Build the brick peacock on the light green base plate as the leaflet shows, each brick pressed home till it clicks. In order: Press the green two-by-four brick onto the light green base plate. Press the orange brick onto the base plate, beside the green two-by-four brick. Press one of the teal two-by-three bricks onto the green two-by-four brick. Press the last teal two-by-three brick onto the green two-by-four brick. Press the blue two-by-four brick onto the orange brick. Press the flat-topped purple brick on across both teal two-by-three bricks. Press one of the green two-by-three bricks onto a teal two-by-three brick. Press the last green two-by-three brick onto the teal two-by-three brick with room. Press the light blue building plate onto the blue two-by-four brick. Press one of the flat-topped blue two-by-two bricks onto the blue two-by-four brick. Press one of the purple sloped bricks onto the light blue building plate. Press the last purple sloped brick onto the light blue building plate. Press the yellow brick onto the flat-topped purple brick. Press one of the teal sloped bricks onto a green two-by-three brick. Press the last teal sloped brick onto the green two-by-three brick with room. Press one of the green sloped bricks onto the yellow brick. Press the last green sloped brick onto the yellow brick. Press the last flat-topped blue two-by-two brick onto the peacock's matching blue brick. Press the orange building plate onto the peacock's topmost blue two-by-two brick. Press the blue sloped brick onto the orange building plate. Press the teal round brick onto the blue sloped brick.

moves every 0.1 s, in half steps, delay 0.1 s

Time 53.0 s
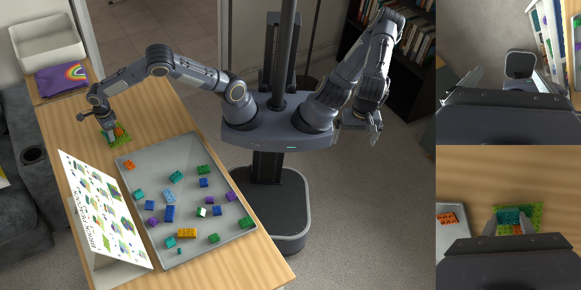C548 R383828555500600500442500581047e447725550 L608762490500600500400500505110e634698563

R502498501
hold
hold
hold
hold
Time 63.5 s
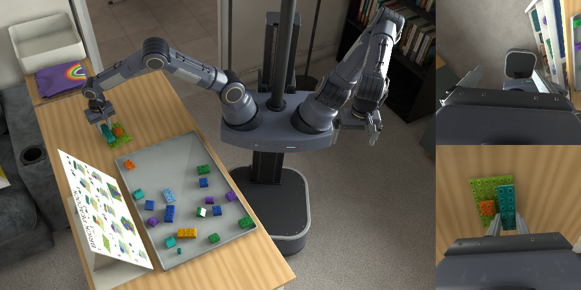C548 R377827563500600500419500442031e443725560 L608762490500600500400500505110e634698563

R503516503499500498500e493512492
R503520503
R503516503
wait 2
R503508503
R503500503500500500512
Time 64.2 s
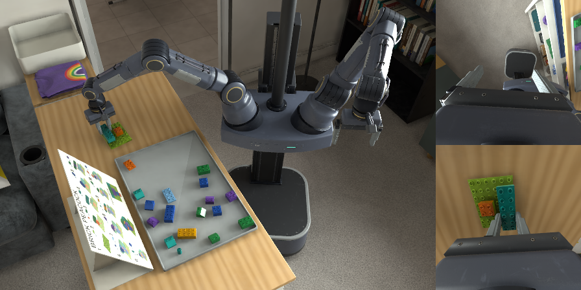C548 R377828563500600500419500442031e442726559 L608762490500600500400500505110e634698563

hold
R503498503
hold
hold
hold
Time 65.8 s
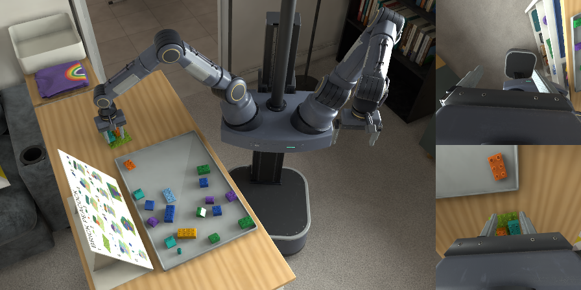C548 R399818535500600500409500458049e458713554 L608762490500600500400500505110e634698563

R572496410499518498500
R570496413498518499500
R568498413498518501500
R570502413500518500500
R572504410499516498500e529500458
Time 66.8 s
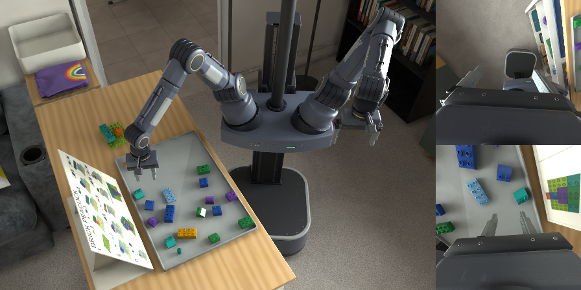C548 R435820489500600501401500488049e475712535 L608762490500600500400500505110e635698563

R568514413498516501500
R567516416500516500500
R564518421500516500500
R552514437500512500500
R538510453498510501500
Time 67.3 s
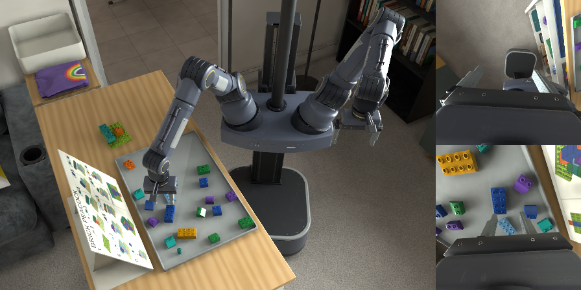C548 R452825467500600501400500502049e484718521 L608762489500600500400500505110e635698563

R517504478
hold
hold
R501498502
R501500502
R499514502
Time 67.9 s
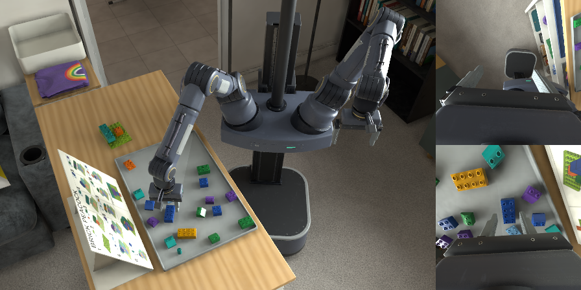C548 R454825464500600500400500504049e485720520 L608762490500600500400500505110e635698563

R499528502
R499532502
R499524502
R499512502
hold
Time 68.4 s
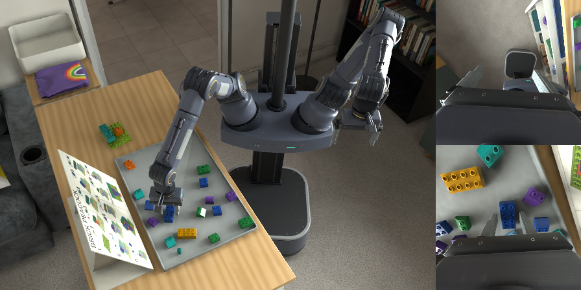C548 R454832465500600500400500504049e484723517 L608762489500600500400500505110e635698563

hold
R502498501500500500460
R502498501500502500460
R501498502500500500460
hold
R501498502500500500467
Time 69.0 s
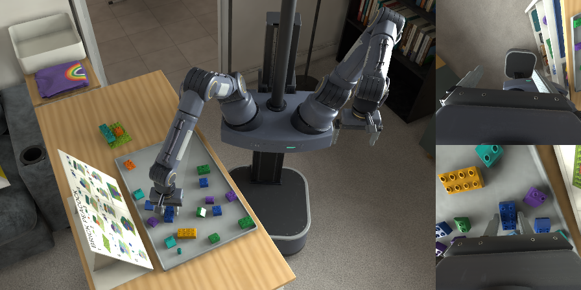C548 R454832465500600500400500504031e484723517 L608762490500600500400500505110e635698563

hold
hold
R501500502
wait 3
R499474502
R496450507500502500500
R485444527500506500500e504468528
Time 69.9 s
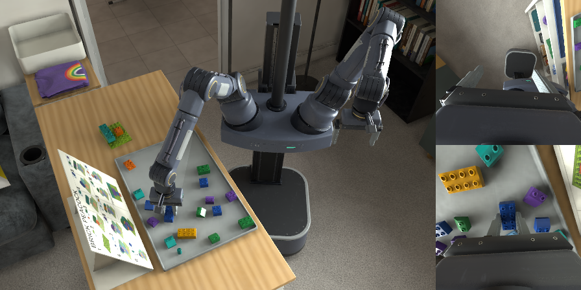C548 R454827465500600500400500505031e484720519 L608762489500600500400500505110e635698563

R471456550500512500500e497468534
R458468571500518500500
R445476589500522500500
R441480597500524500500
R440480601500526500500
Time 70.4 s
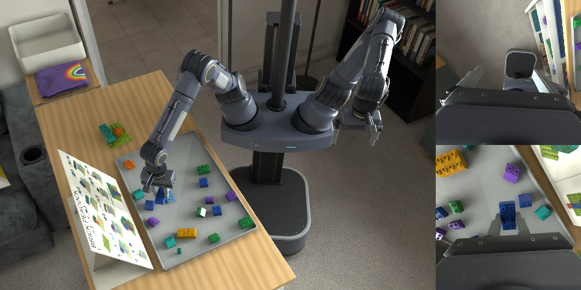C548 R443819481500600500402500519031e480711532 L608762490500600500400500505110e635698563

R441484598500524500500
R442486600502524499500
R443488598502524499500
R441490598500526500500
R441492598500524500500
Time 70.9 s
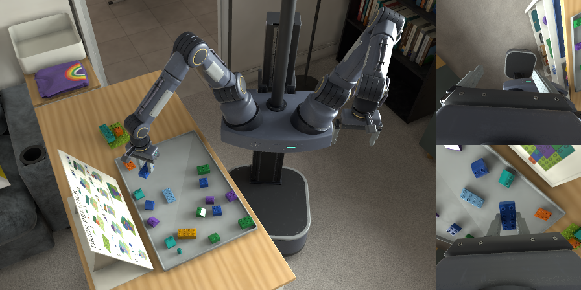C548 R427816508500600500409500542031e474707545 L608762490500600500400500505110e634698563

R441494598500524500500
R441496598500524500500
R441498598500524500500
R441500598501524502500e474512505
R443504596501524502500e471516502
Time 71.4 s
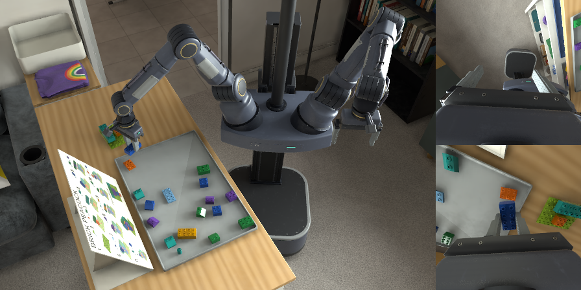C548 R408815537500600499422501563031e468707551 L608762490500600500400500505110e634698563

R443506596500526500500
R442506600500526500500
R443508596501524502500
R449512588501520502500
R463516565500516500500
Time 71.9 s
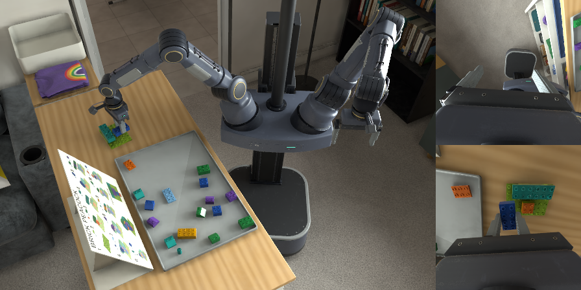C548 R394817559500600500437500578031e456714553 L608762490500600500400500505110e634698563

R476520540500510500500
R491512517
hold
R502498501
hold
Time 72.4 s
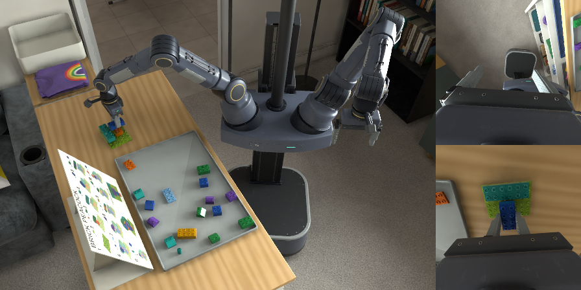C548 R389821567500600500442500581031e452718553 L608762490500600500400500505110e634698563

hold
R502502501
R503506503
R503510503
R502512501
R502514499
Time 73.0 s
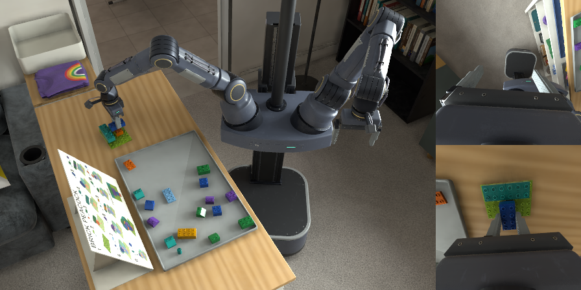C548 R389823567500600500442500581031e451719553 L608762490500600500400500505110e634698563

R500512500
R501508502
R501506502
R501504502
R501502502
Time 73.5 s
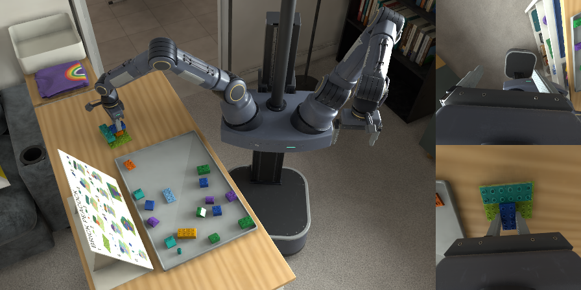C548 R389826567500600500442500581031e450720552 L608762490500600500400500505110e634698563

R502502501
R502504501
R502506501
R502510501
R502516501
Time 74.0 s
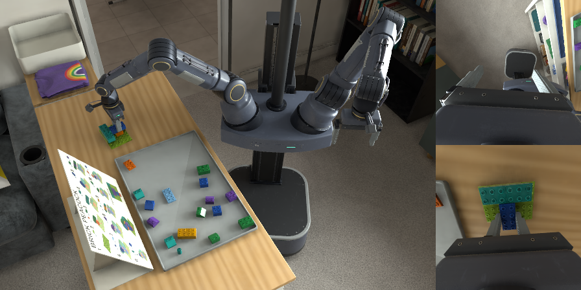C548 R389827567500600500442500581031e450721552 L608762490500600500400500505110e634698563

R502520501
R502516501501500498500
hold
hold
R502508501
R502500501500500500512
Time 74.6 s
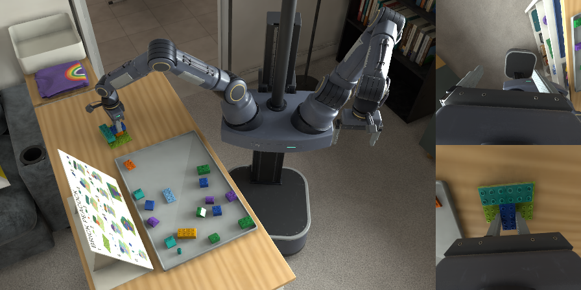C548 R389827567500600500442500581031e449721552 L608762490500600500400500505110e634698563

hold
hold
hold
R501498502
hold
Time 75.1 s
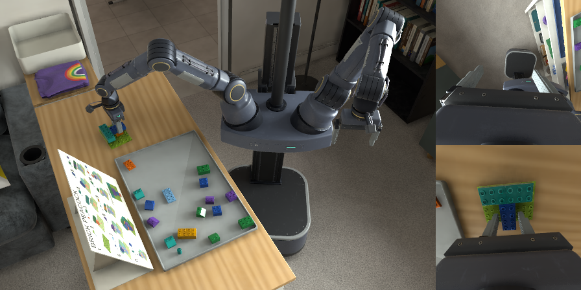C548 R389828567500600500442500581043e449721552 L607762490500600500400500505110e634698563

hold
hold
R506476498500500500506
R515456494
R537456479
R560472462
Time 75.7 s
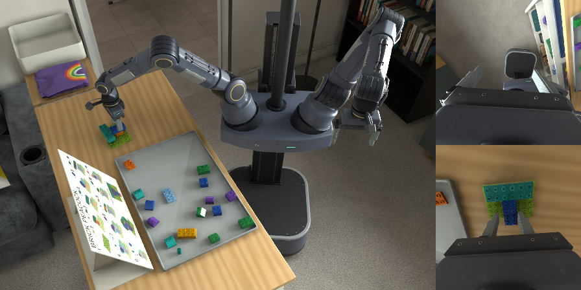C548 R394821563500600500442500581048e455716553 L608762490500600500400500505110e634698563

R577484448500502500500e558458498
R587486441
R590490438
R592492438
R592494438
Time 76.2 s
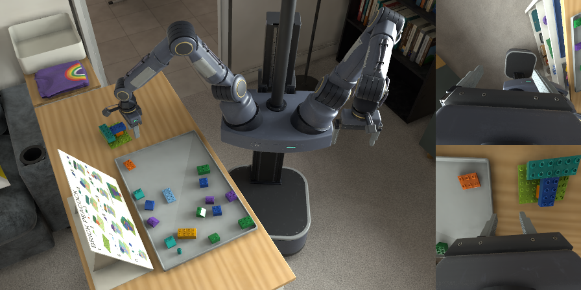C548 R418818547500600500443500582049e471704556 L608762489500600500400500505110e634698563

R592494438
R594496437
R593498439499502498500
R592498438
R592498438
